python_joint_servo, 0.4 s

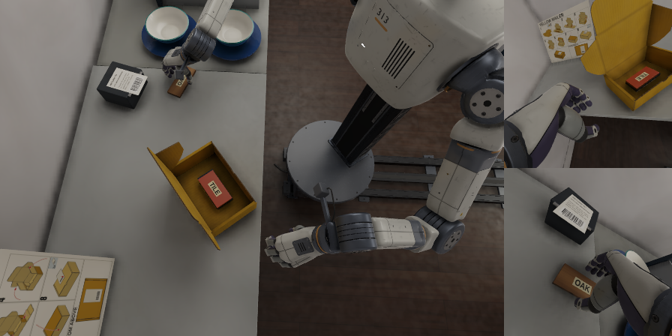R joints 32 65 -53 104 27 -82 98, 504 -447 813, 0 0 -100, 53 -85 0, 61, tips 15 9 125, 21 85 126, 4 85 125, -12 86 121, -27 88 109. L joints 24 32 -13 115 43 -86 26, 538 204 941, -4 -26 -97, -99 14 0, 40, tips 15 -20 125, 21 -74 125, 4 -74 126, -12 -75 122, -27 -77 109. Torso joints 708. Base. Camera 662 229 1728, -19 -26 -95, -83 55 1
right.servo_j([0.561, 1.128, -0.921, 1.808, 0.479, -1.427, 1.709])
right.gripper.move(0.061)
right.move_thumb(0.015, 0.009, 0.125)
right.move_index(0.021, 0.085, 0.126)
right.move_middle(0.004, 0.085, 0.125)
right.move_ring(-0.012, 0.086, 0.121)
right.move_little(-0.027, 0.088, 0.109)
left.servo_j([0.412, 0.564, -0.226, 2.010, 0.750, -1.506, 0.451])
left.gripper.move(0.040)
left.move_thumb(0.015, -0.020, 0.125)
left.move_index(0.021, -0.074, 0.125)
left.move_middle(0.004, -0.074, 0.126)
left.move_ring(-0.012, -0.075, 0.122)
left.move_little(-0.027, -0.077, 0.109)
torso.move(0.708)
base.move(0.000, 0.000, 0.000)

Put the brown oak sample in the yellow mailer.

right.servo_j([0.539, 1.104, -0.934, 1.769, 0.447, -1.392, 1.722])
right.gripper.move(0.049)
right.move_thumb(0.015, 0.015, 0.125)
right.move_index(0.021, 0.078, 0.126)
right.move_middle(0.004, 0.077, 0.125)
right.move_ring(-0.012, 0.079, 0.121)
right.move_little(-0.027, 0.079, 0.109)
left.servo_j([0.413, 0.563, -0.227, 2.009, 0.749, -1.506, 0.452])
left.gripper.move(0.039)
left.move_ring(-0.012, -0.074, 0.122)
left.move_little(-0.028, -0.077, 0.109)
base.move(0.000, 0.000, -0.001)
